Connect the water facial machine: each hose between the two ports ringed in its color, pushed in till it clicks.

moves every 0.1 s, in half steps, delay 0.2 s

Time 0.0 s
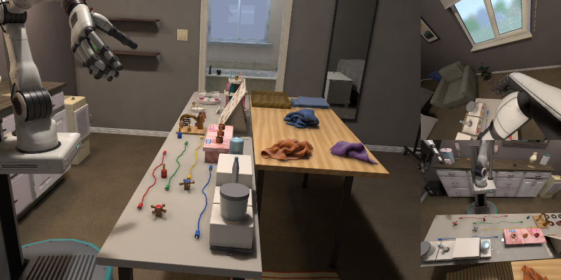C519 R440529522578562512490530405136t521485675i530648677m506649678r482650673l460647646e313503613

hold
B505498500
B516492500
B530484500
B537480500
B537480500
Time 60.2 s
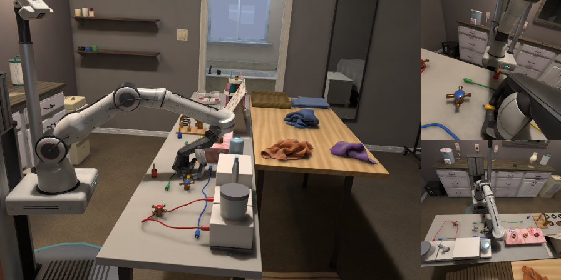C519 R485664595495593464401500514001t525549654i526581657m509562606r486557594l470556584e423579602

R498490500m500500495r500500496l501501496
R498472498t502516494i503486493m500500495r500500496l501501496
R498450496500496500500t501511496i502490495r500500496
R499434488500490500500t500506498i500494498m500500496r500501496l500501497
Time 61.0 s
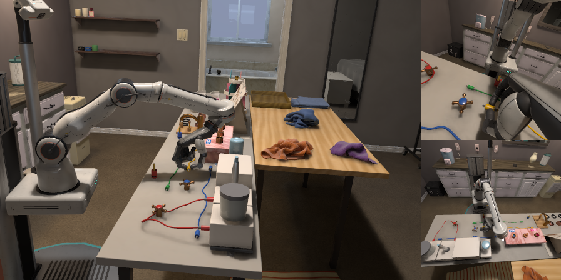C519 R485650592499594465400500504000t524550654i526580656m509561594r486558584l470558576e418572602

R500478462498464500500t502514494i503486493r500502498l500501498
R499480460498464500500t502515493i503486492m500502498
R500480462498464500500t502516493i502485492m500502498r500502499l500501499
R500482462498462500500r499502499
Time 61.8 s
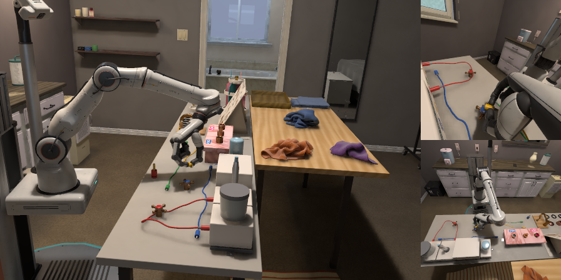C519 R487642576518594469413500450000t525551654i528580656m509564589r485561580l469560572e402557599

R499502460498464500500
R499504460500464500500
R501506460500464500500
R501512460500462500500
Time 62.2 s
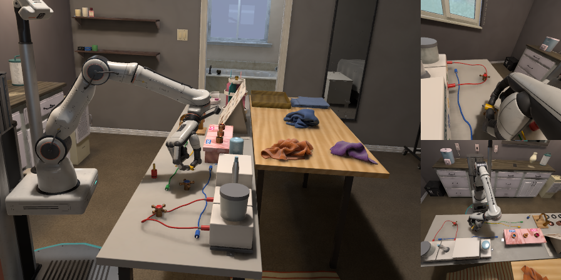C519 R488642568525594475430500429000t525551654i528580656m509564589r485561579l469560572e393551596

R499516460498464498500
R499516460498464498500
R501518458500464498500
R501518458500464500500
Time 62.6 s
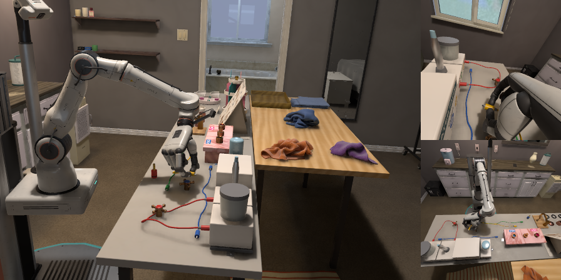C519 R489645559531594483452500412000t525551654i528580656m509564589r485561579l469560572e384547593

R505520459500464500500t503516493
R512522462500466498500
R519522470500476498500
R526518483500488498500
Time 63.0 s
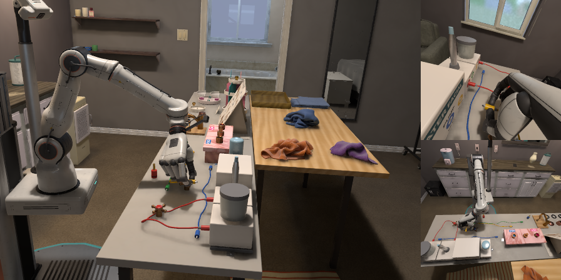C519 R490650551534594493478500403000t525551654i528580656m509564589r485561579l469560572e378544589

R523512493
R512504499498500500500t503513493i501486492
Rt502512494i500487493r500501499
R498498500500500498500t502507497i499492496m500500499l500500499
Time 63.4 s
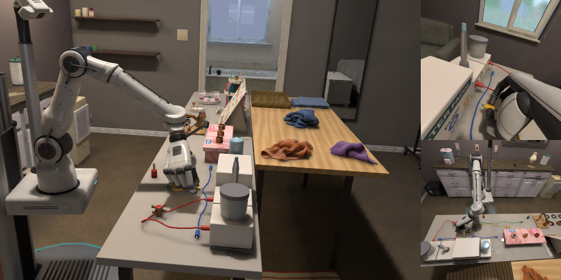C519 R495653548535594496486500401000t525551654i528580657m509564589r485561579l469560572e382546588

Rt501506498i500493497
Rl501500500
Rt501507497m500500501
R506498499500498500500
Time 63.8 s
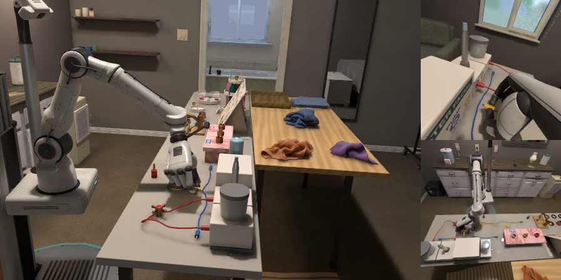C519 R495653548535594495486500401000t526551654i526580657m509564588r486562579l468560571e382545589

R518498500500496500500
R528498501500494500500
R536496500500494500500
R536496500500496500500
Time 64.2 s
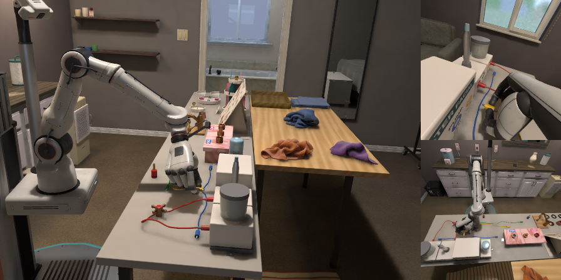C519 R498653548535594496488500401000t526551654i526580657m509564589r486562579l469560572e384546588

R528496499
R518498498500498498500t501509496i502491495
R510498499t501508497i502492496
R504500500t500507497
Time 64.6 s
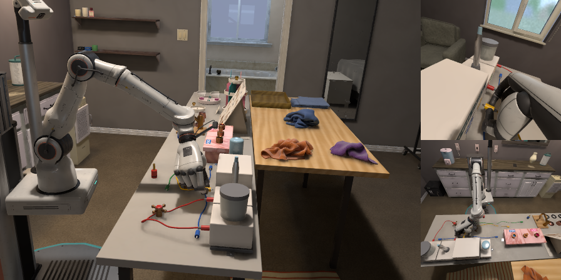C519 R505653548535594497491500400000t526551654i526580657m509564589r486562579l469560572e389548588

R502500498
R502500498i501492496
R502500498
R504498500500502500500i501491495
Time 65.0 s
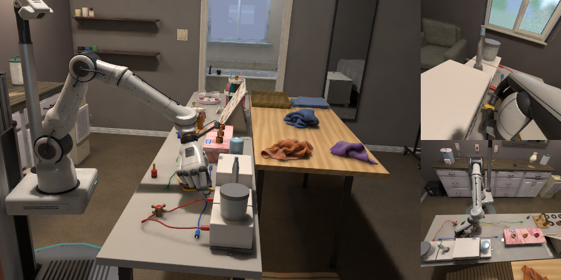C519 R506653548535594497491500400000t526551654i526580657m509564589r486562579l469560572e389549588

R504496502500508500500t502509496i502490494
R504496502500510500500t502511496i502488494
Rt503512495i503487493
Rt503514494i503486492
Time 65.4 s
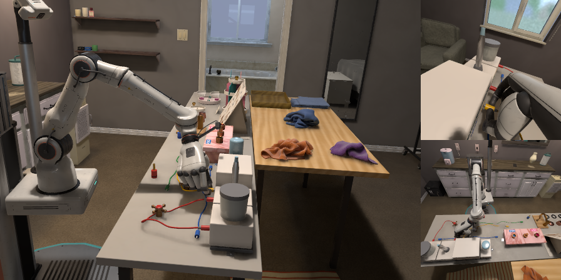C519 R507653548535594496488500401000t525551654i526580657m509564589r486562579l469560572e391550588

Rt503515493i503484491
hold
R504498500
R508498499500504500500i503485491
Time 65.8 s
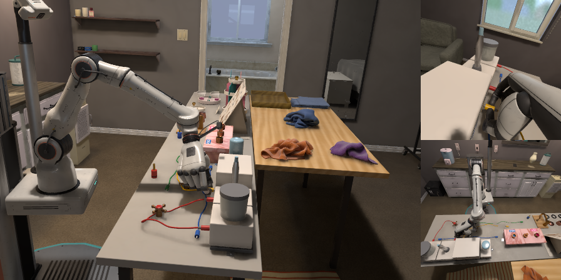C519 R507653548535594495486500401000t525551654i526579657m509564589r486562579l469560572e391550588

R510498499500506500500
R512498501500508500500
R514496500500508500500
R514496500500506500500
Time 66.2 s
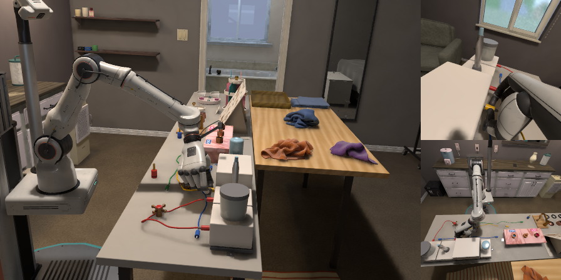C519 R508653548535594494483500401000t524551654i526579656m509564589r486562579l469560572e393551588

R514498498500506500500
R514496498500506500500
R514496498500504500500
Rt503515493
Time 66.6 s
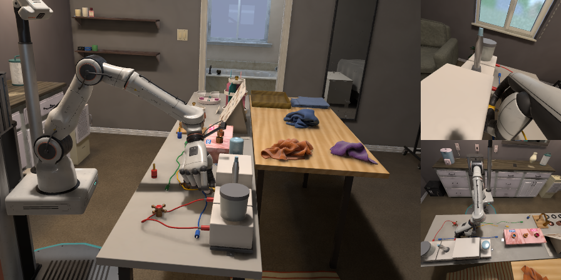C519 R509653548534594492478500403000t523551654i526580656m509564589r486562579l469560572e396552589

hold
hold
R504500500
R500500500
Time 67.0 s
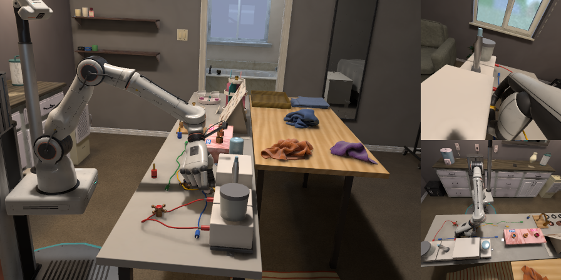C519 R509653548534594492476500403000t521551654i526580656m509564589r486562579l469560572e396552589

R496502500
R492502499
R492502499
hold
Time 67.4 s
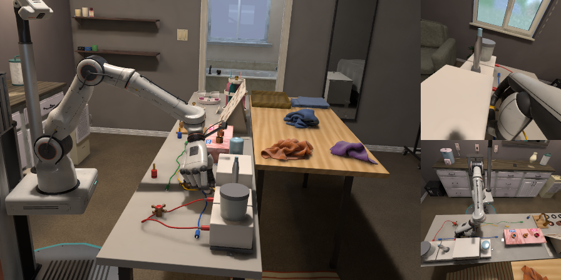C519 R509653548535593492477500403000t523551654i526579656m509564589r486562579l469560572e395552589

hold
R498498500500500500500
hold
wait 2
R498498500
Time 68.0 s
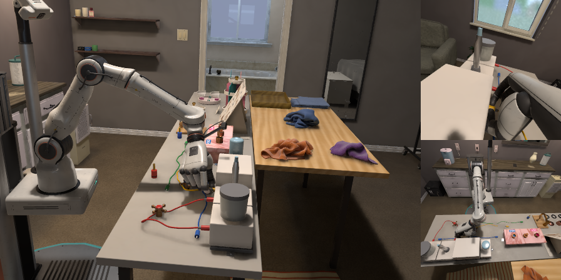C519 R509653548535594492477500403000t523551654i526579656m509564589r486562579l469560572e395552589

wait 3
Ri503486493
Rt501507497i501493497
Rt500499500i500499500r501500500l499500500
Ri499501500
Rt500498500i500502500
Rt500498499i500502499
Rt500497500i500503500r499500500l501500500
Rt501493500i499509499m500498507r499499502l502498503
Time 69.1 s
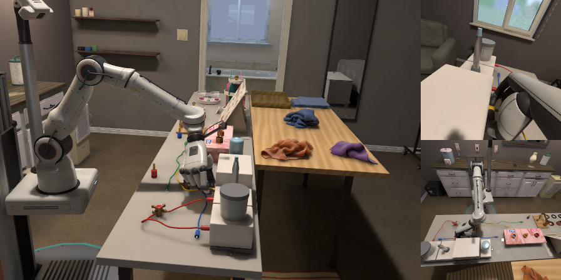C519 R509653548534594492477500403003t523549654i526582657m509564589r487562579l467560572e395552589

Rt501495501m500497510r499497509l502497508
Rt501497500i499505500m500498512r500498506l502496507
Rm500500509r500497509l501498507
Rt501501500m500501506r500498507l501499506
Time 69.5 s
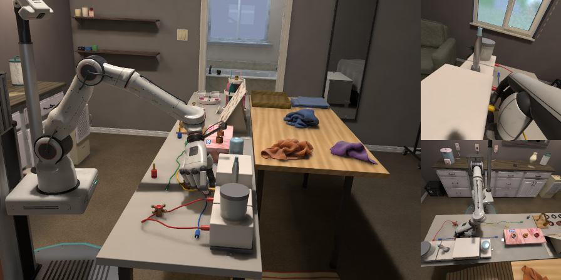C519 R509653548535594492477500403011t524543654i525590656m509561600r486559586l469556579e395552589

hold
Rm500500502
Rr500500502l500500501
R488490499r500500501
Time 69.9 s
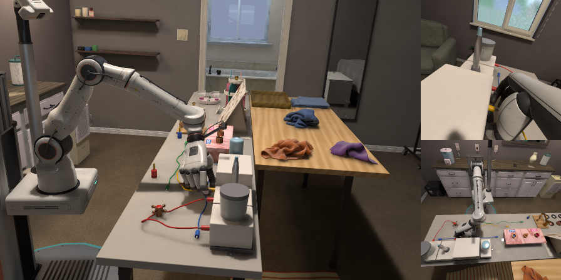C519 R509653548535593492477500403011t524544655i525590656m509562604r486557593l470555584e395552589

R472476501500502500500
R460466519500498500500
R455462546500488502500t500499500i500501500
R458468573500480500500t500497500i500502500
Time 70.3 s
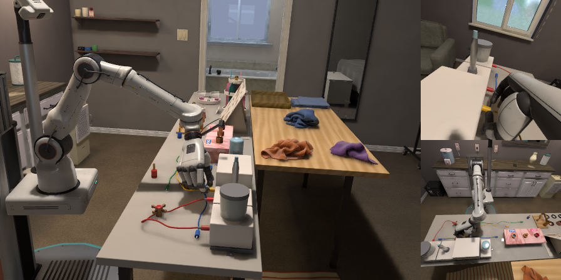C519 R504649549535593492477500403011t525544655i525590656m509561605r486557594l469555584e390549589

R467482593500474500500
R472492602500470502500
R474494604500468502500
R474496604502468500500
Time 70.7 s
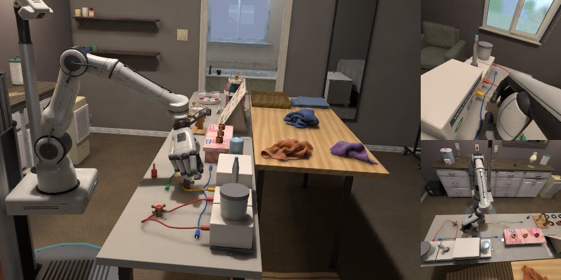C519 R496644571535594499498499400014t524541655i525592657m509561605r486557594l469555584e377544593

R476498604502468500500
R476500604502466502500
R476502604502466502500
R474506604502468500500
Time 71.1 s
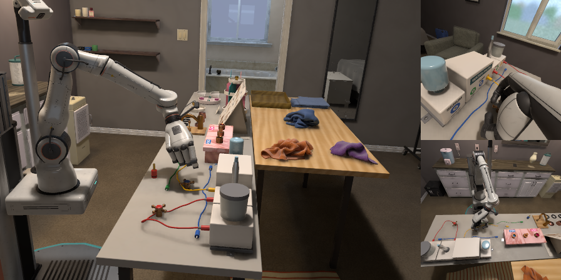C519 R491644591535593506519499402014t524541655i525592657m509561605r486557594l469555584e368542594

R474508606502468500500
R476510604502468502500
R476514606502466502500
R478518601504468502500
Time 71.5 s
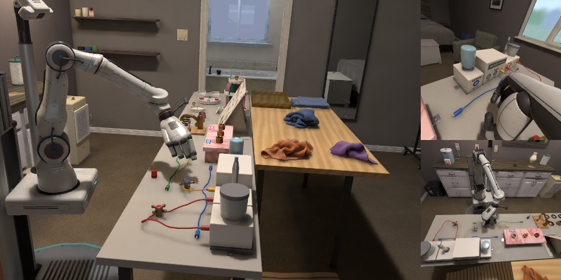C519 R486646615533594513542498409015t524541655i525592657m509561605r486557594l469555584e363541595

R476518604504466500500
R478518601502468500500
R479518597502470502500
R483516579504474502500
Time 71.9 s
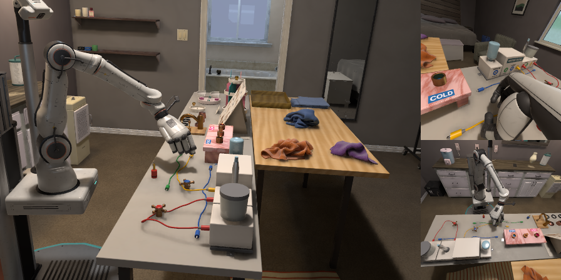C519 R480650640528594521564498423015t524541655i525592657m509561605r486557594l469555584e363541598

R486510556504480500500
R492504531
R497500512502496500500
hold
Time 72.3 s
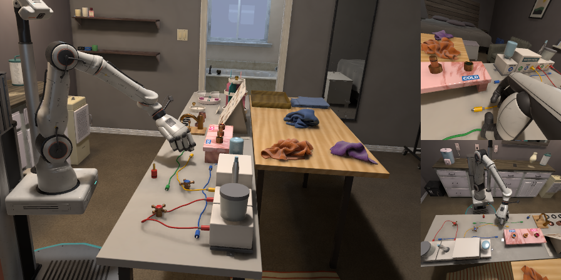C519 R478652650526593525572499430015t524541655i525592657m509561605r486557594l469555584e364541600

hold
R502500500
R512510503500498502500
R525520505500496502500
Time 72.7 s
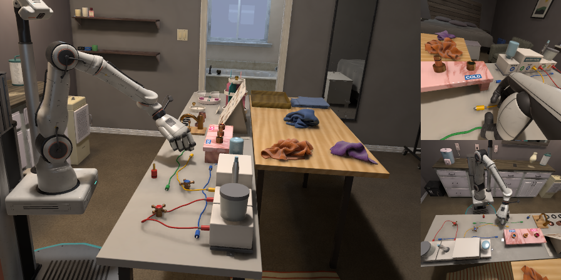C519 R478652651525593526572499431015t524541655i525592657m509561605r486557594l469555584e364541600

R531530506500494500500
R531534506
R521532504502498498500
R508530501
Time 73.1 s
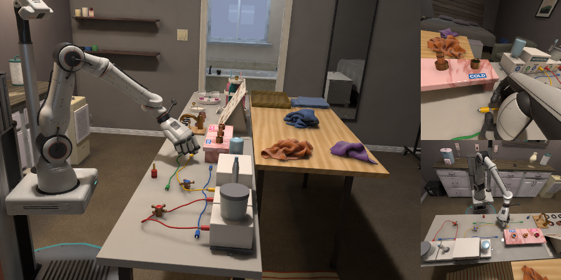C519 R484659652523594526575500433015t524541655i525592657m509561605r486557594l469555584e371543604

R500522500
R498514498
R498508498
hold
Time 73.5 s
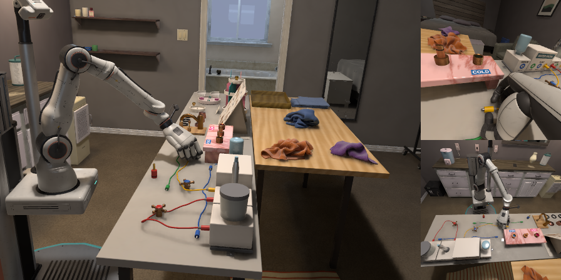C519 R485664653524593527575500434014t524541655i525592656m509561605r486557594l469555584e374544606

hold
Rt500506500i500495500
hold
hold
Ri500496500
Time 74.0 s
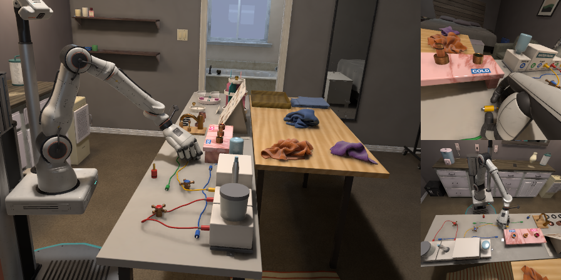C519 R485664653524593527575500434009t525545654i525589656m509561605r486557594l469555584e374545606

Ri500496500
Rt499501500i500496500
Rt499503500i500496500
Ri500496501
